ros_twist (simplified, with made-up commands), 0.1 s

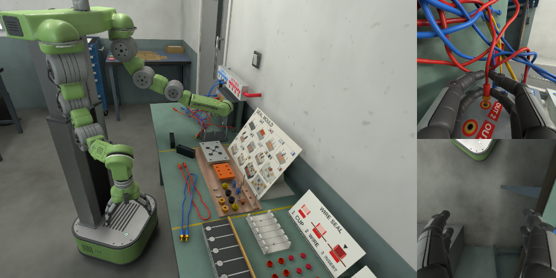R 405 -420 52, 0 0 -100, 82 57 0, 126, tips 18 -74 147, 18 74 147, -18 74 147, -18 -74 147. L 504 519 72, -42 77 -47, -25 40 88, 3, tips 18 9 148, 18 -9 148, -18 -11 147, -18 12 146. Base. Camera 787 -938 756, -17 83 -52, 97 24 6

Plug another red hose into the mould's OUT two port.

right_twist: {linear: {x: 0.000, y: 0.000, z: 0.000}, angular: {x: 0.00, y: 0.00, z: 0.00}}
right_gripper: {position: 0.126}
right_thumb: {thumb_x: 0.000, thumb_y: 0.000, thumb_z: 0.000}
right_index: {index_x: 0.000, index_y: 0.000, index_z: 0.000}
right_middle: {middle_x: 0.000, middle_y: 0.000, middle_z: 0.000}
right_ring: {ring_x: 0.000, ring_y: 0.000, ring_z: 0.000}
left_twist: {linear: {x: 0.028, y: 0.040, z: -0.016}, angular: {x: 0.01, y: 0.01, z: -0.11}}
left_gripper: {position: 0.000}
left_thumb: {thumb_x: 0.000, thumb_y: 0.000, thumb_z: 0.000}
left_index: {index_x: 0.000, index_y: 0.000, index_z: 0.000}
left_middle: {middle_x: 0.000, middle_y: 0.000, middle_z: 0.000}
left_ring: {ring_x: 0.000, ring_y: 0.000, ring_z: 0.000}
cmd_vel: {linear: {x: 0.000, y: 0.000}, angular: {z: 0.00}}
